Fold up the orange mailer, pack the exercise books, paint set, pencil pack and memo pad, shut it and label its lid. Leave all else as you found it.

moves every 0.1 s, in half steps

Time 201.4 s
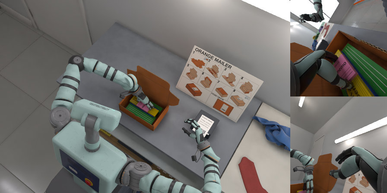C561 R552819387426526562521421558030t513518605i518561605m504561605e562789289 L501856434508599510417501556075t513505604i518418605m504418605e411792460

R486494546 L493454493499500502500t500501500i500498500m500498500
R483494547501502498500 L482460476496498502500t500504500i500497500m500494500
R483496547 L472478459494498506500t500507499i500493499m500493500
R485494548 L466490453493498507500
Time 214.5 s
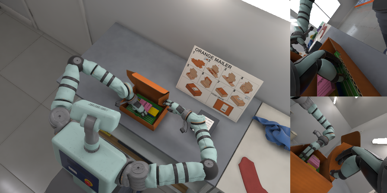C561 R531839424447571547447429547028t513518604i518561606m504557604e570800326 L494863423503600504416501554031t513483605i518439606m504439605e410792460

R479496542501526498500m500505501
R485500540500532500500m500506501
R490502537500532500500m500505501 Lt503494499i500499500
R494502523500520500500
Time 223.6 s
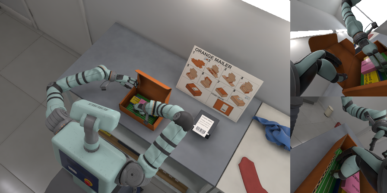C561 R493863424502600505419499559029t513519604i518561605m503561605e542768368 L482837452562577485423563510032t513482605i518440605m503436606e371840448

L438498470500522500500
L435500475500520500500m500501500
Rt502497501 L442498483499518502500m500502499
Ri500506501 L467498492499512502500m500503499
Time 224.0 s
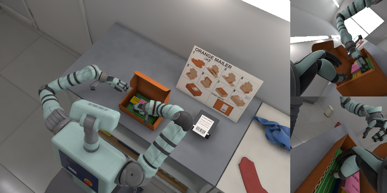C561 R493863424503600505419499559029t513519604i518561605m503561605e541767368 L469837447559577478425563520031t513482605i518440605m503437606e361840443

hold
hold
hold
hold
Rt502496501
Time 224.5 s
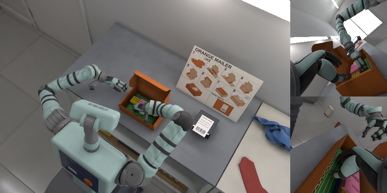C561 R493863424503600505419499559029t513519604i518561605m503561605e541767369 L468837447559577477425563521030t513482605i518440605m503439605e361840443

L500500500
L500502500
Rt501496501
hold
L503498499
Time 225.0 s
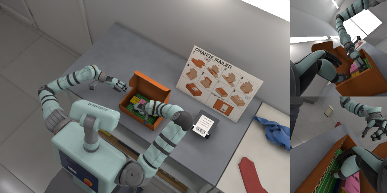C561 R493863424503600505419500559029t513519604i518561605m503561605e541767369 L468837447559577476425563521030t513482605i518440605m503439605e361840443

R502522497 L503496499t500501500i500499500m500499500
R502490497t501495501 L512468493500496507500t500507500i500493500m500494500
R503444495 L523426487503492517500t500512500i500488500m500488500
R510406492503502502500t500499500i500499500 L529400479505490521500t500516500i500484500m500484500
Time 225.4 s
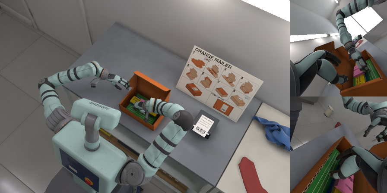C561 R494855424503600505419500559036t514515605i518566606m503561605e541763366 L472827446553582480419556518046t512490605i518431606m503431606e362831448

R517396482506502506500t499503499i500495499 L528394473504488522500t500518500i500483500m500483500
R537420470513502513500 L531394472503488521500t500518499i500484499m500482500
R564454459519502522500 L533396476503488521500i500489498
R580478453521502529500 L535398480503488521500
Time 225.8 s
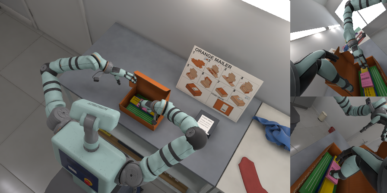C561 R503840417490598516421483559031t513518604i518561605m503561605e552761346 L478804441539591486410541512081t512509604i518413605m503411606e372806457

R583484452523502530500i500499500 L535400480503488521500i500497499
R581484451524502528500 L542412485503486524500
R581484451523502527500 L551428493505486525500
R586490462520500528500 L565466508505484528500
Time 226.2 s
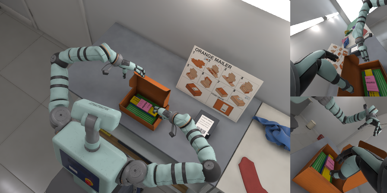C561 R521837408470590533429456555030t513518604i518561605m503561605e567780319 L488788440522597492403522502081t512510603i518410604m503410606e390787460

R596498480517498526500 L580508525504484529500
R600510509509494523500 L589534536504484529500
R595518538499488519500 L589544540505482528500
R579516565494488513500 L589546540507482529500
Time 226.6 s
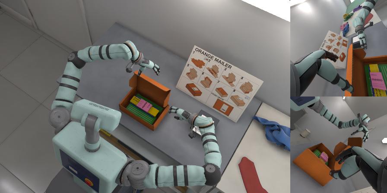C561 R542839412454582534434443549030t513518604i518561605m503561605e569791318 L507795448499600495401498490081t512510603i518410604m503410606e414780457

R559508584493492507500 L587544539507484529500
R531508591496492507500 L558530525504490519500
R503516592500490507500 L520512506503496507500
R467524584503486509500e464548618
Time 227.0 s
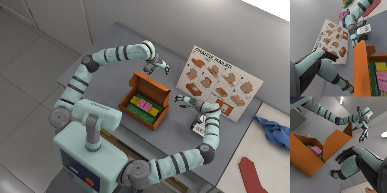C561 R548842432446579528434439544030t513518604i518561605m503561605e567799342 L518800452486599497403485483081t512510603i518410604m503410606e431778450

R433532571507482512500
R420540562508482513500
R419548556507484512500
R423556550504490508500
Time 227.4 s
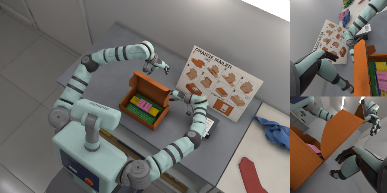C561 R531851445435572523435431532030t513518604i518561605m503561605e557811363 L518800452486599498402486483081t512510603i518410604m503410606e431778450

R428564543503496502500
R438548528 L494504494
R457518510 L489512488
R468500500 L487514484
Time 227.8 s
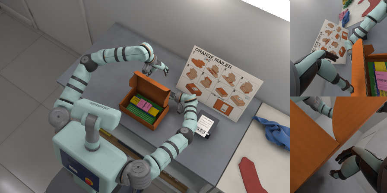C561 R520860451434572523435431531030t513518604i518561605m503561605e549819370 L516803451487599498402486483081t512510603i518410604m503410606e430779451

R471496497 L488514482
R471498497 L483514474
R472498498 L474516463499500502500
R481496499 L469518457
